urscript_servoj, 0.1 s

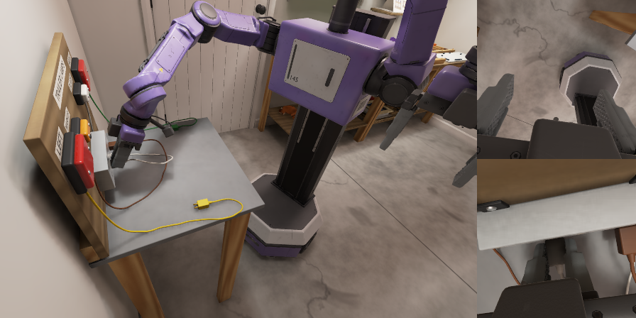R joints 105 15 53 57 77 66 -135, 725 -182 846, 44 -16 -88, -34 -94 0, 21. L joints 165 -14 -32 96 48 -94 -5, 450 369 1086, 0 0 -100, 0 -100 0, 94. Torso joints 647. Base. Camera 853 338 1289, -58 -48 -66, -70 71 10
servoj([1.8269, 0.2677, 0.9242, 1.0012, 1.3405, 1.1584, -2.3505]) # right
rq_move(198) # right
servoj([2.8725, -0.2365, -0.5614, 1.6670, 0.8401, -1.6447, -0.0861]) # left
rq_move(0) # left
set_torso([0.647])
set_base([0.000, 0.000, 0.0000])

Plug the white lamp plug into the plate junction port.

servoj([1.8161, 0.2607, 0.9212, 0.9791, 1.3249, 1.1324, -2.3404]) # right
rq_move(255) # right
servoj([2.8571, -0.2321, -0.5585, 1.6513, 0.8420, -1.6478, -0.0782]) # left
set_base([0.000, 0.000, -0.0002])
